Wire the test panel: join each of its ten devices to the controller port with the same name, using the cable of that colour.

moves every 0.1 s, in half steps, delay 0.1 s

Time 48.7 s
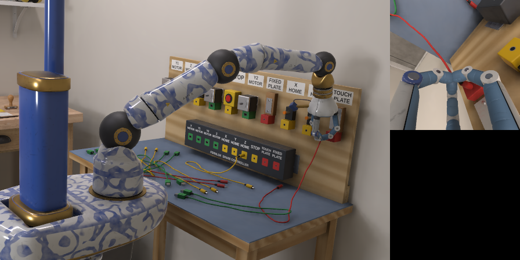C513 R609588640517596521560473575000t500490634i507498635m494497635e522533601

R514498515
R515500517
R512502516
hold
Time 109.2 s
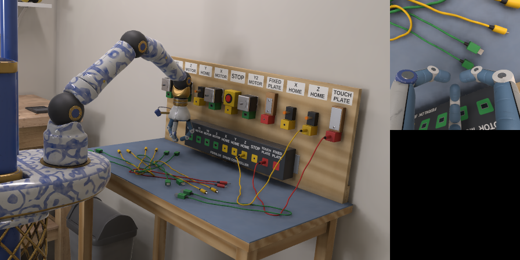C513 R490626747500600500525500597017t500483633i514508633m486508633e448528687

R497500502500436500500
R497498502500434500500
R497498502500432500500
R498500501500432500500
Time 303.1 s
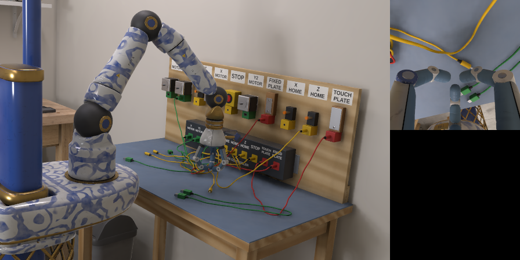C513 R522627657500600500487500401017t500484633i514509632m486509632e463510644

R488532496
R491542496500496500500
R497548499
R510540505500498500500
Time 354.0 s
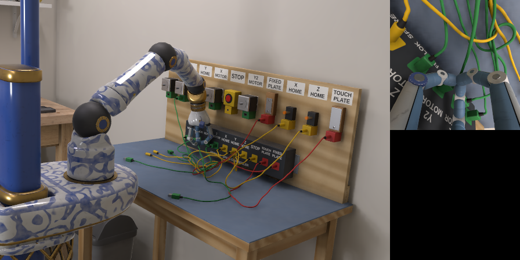C513 R515626740516598512409510539000t500497633i509503631m502510631e476535664

R513500518t500509493i489496494m506484492
R507500512t500507495i492498497m503486496
R501498506t500504497i495500499m499488498
R499500503
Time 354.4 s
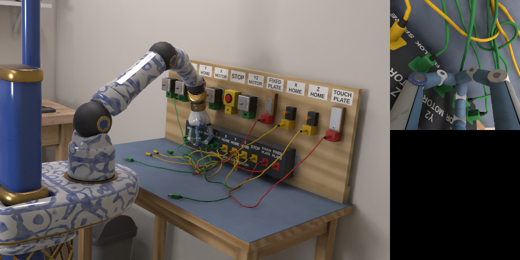C513 R515626740516598512409510540001t500496634i511503631m503510631e476534664

R499500503
hold
hold
R494500499
R488500491
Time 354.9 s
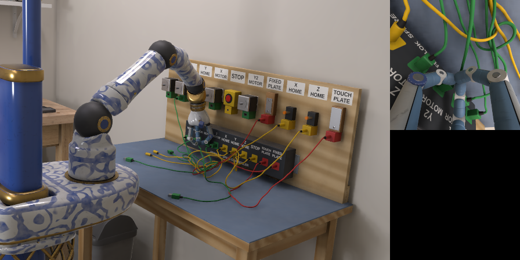C513 R515626740516598513409510540000t500495634i510501631m502509632e475533663

Rm501490497
R495502496
Rt500507495
Ri494501498m504491495
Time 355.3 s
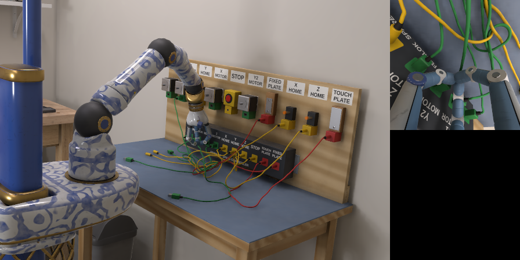C513 R513626739517598513409510540000t500494635i510501631m500507633e474531662

Rt500508494i494500497m505491494
R495500496t500503495i497501498m501494496
Rt500495497i501504500m493498498
Rt500490498i504506502m487502500
Rt500490499i505506502m488503500
Ri503504501m491503501
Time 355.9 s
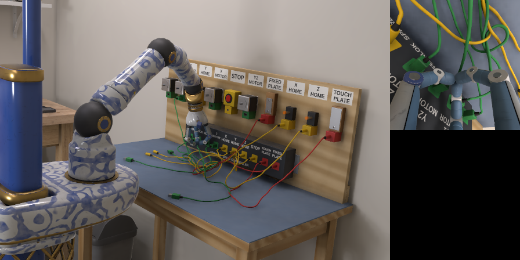C513 R513626738516598513409510540004t500490632i511504631m494506631e474531662

Rt500498500
Ri500501500m499500500
hold
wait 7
R494488494
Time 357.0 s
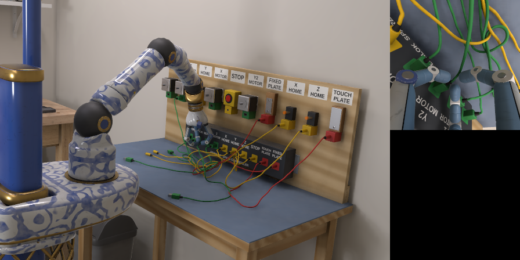C513 R513626738516598513409510540017t500484632i514508632m486508632e474531662

R484474486
R474458476
R467452469500502500500
R464456464498512501500
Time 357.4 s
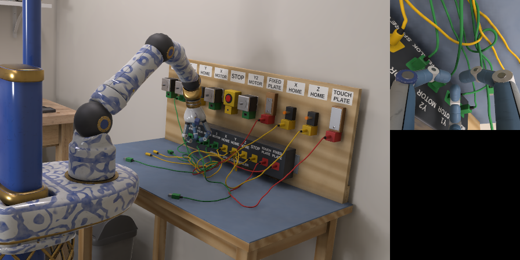C513 R510621736517598513409510540017t500484632i514508632m486508632e472526659

R462468462498522501500
R468478459499532503500
R475486452498540504500
R484494447498546504500
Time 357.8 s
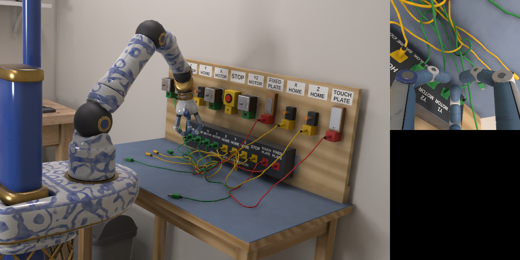C513 R502613727518598511416510553017t500484632i514508632m486508632e465517653

R490498445498550504500
R497498445497552502500
R499500444498556504500
R500500443499560503500
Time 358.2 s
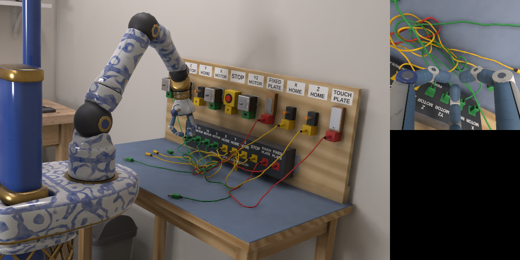C513 R499613715518598503440509580017t500484632i514508632m486508632e460512649

R501500445499562503500
R500502443499564503500
R502502442500566504500
R505502443500568504500
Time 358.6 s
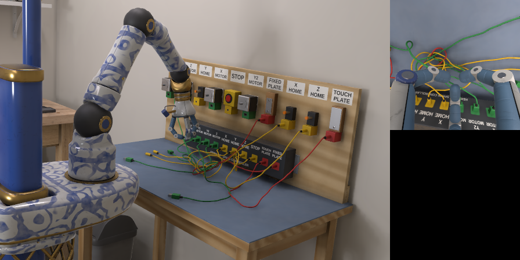C513 R499613703515599496482507598017t500484632i514508632m486508632e456509645

R504502446500570504500
R503502444501572502500
R502502442501574502500
R502502442502574503500
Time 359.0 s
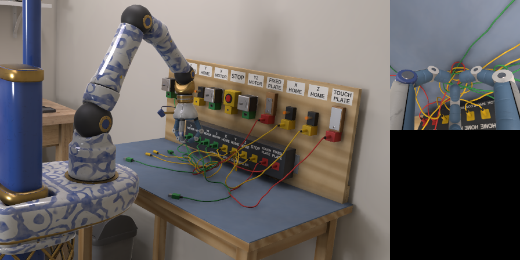C513 R500614691509599491534506594017t500484632i514508632m486508632e455506642

R503502444504574502500
R504502441503576501500
R502502442503574501500
R503502444503574501500
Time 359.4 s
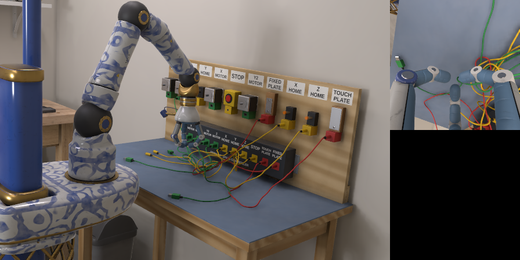C513 R500614678502600490579504561017t500484632i514508632m486508632e453504637

R502502442502574499500
R502500442502572499500
R502500442503572498500
R502502442503570498500
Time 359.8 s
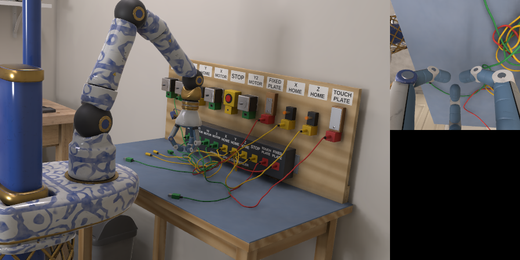C513 R500615666497600493599503510017t500484632i514508632m486508632e451502632

R502502442502568499500
R502502442501568497500
R502504442501566497500
R502508442501562497500
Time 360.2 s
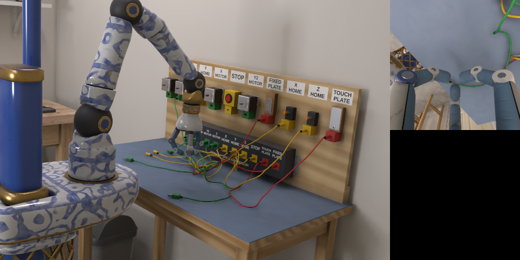C513 R500615655496600497594503465017t500484632i514508632m486508632e449499626

R501510445501558497500
R500512446500556496500
R500514446498554497500
R502518450499550498500
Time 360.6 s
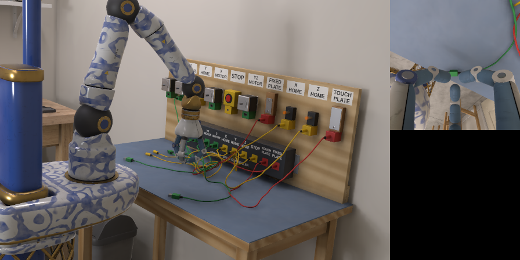C513 R501618641498600500564501423017t500484632i514508632m486508632e447498621

R503522456499546498500
R502524461498542497500
R501522467498536497500
R499522472499524498500
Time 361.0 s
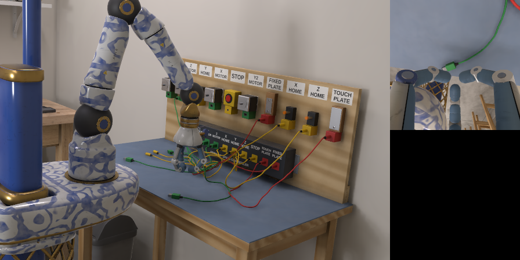C513 R501622632499600500534500406017t500484632i514508632m486508632e449499621

R500520477500510500500
R501512486500504500500
hold
hold
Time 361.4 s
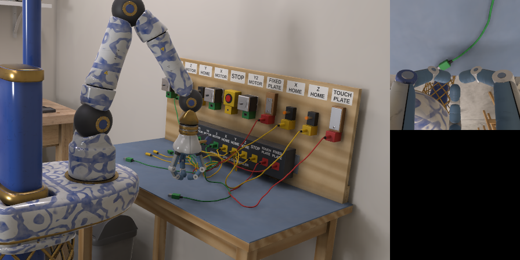C513 R501626627500600500522500403017t500484632i514508632m486508632e451499622

hold
R503510501
R503522501
R504532502
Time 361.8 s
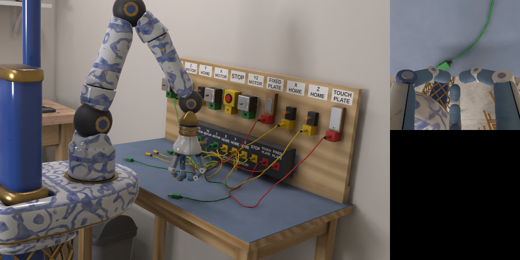C513 R501628627500600500522500403017t500484632i514508632m486508632e452500622

R503540505
R505546504
R504548502
R504544502
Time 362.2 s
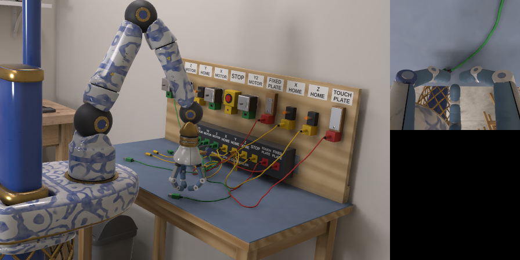C513 R502637628500600500522500403017t500484632i514508632m486508632e460503627

R501536502
R501526502
R500518500
R499510498
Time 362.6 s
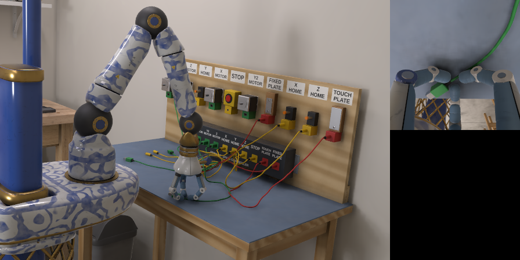C513 R503643628500600500522500403016t500484632i514508632m486508632e468507630

Ri501501502
Ri501502503
hold
Rt500503500i503503503m502499500
Rt500505500m504497500
R498504501i502502502
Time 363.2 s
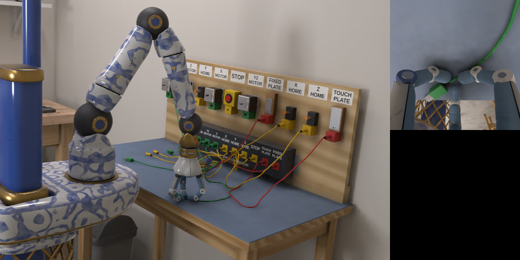C513 R503644628501600500522500403016t500484632i514507630m486508632e469508630

Rt500504500m504497500
Rt500504500m504498500
Rt500504500i502502503m504498500
Rt500499500m502499500
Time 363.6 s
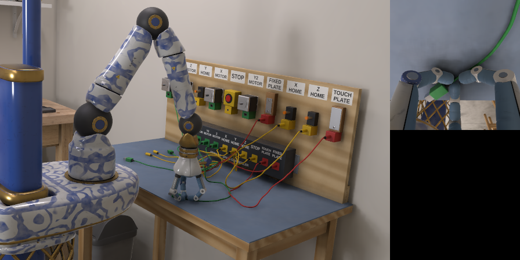C513 R503644628500600500522500403009t500489632i514508630m491505632e469508630

Rt500502499i499500501m503498498
Rt500505497i495498499m507496495
Rt500507496i492496497m509495493
hold
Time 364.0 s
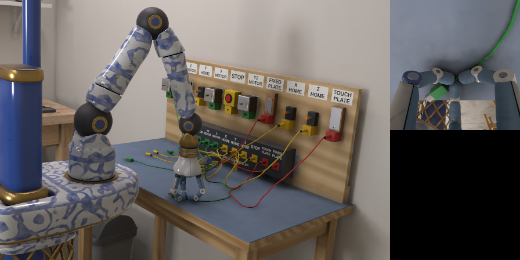C513 R503644628500600500522500403007t500490632i514507630m492505632e469508630

hold
R498496501
R498488501
R500482500i496498499m507495495
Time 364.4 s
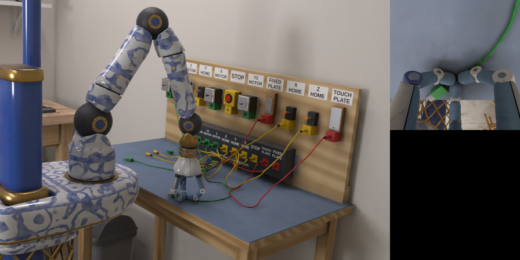C513 R503644628500600500522500403003t500492632i511506629m493505631e468508630

R500476500t500503499i501501502m505496498
R500472500i503502502m504497498
R500468500i502501502
R502462499m505496497
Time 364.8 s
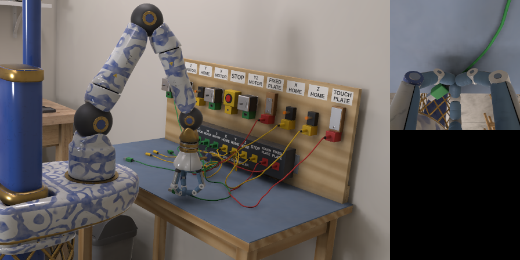C513 R502639628500600500522500403002t500492633i509505629m493505632e464505629

R500460500
R500464500t500504498
R500472500
R500484500i499500500
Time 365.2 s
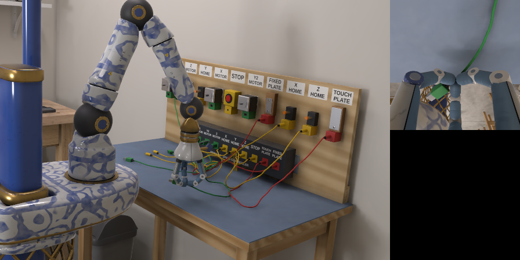C513 R502631628500600500522500403003t500492633i510505630m493505633e456502626

hold
hold
Rt500504497
R501498502
R497492511
